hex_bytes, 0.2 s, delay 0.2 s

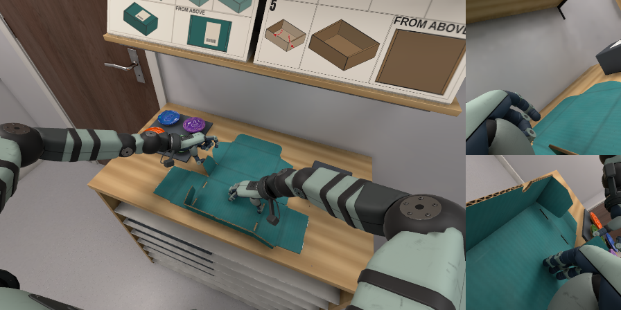R 53 632 353, -1 100 3, -89 -2 45, 81, tips 13 -8 102, 18 89 104, 3 90 105, -11 90 102. L -59 585 515, 61 79 -5, -68 49 -55, 33, tips 16 -8 93, 12 -71 93, 5 -37 62, -9 -34 56. Base. Camera 645, 2 75 66, 100 -2 0

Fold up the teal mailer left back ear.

8007FC8008008008000008008008008008008008008008008008008008917B888E8008008009987DF80A806800800800800800800800800800800800800
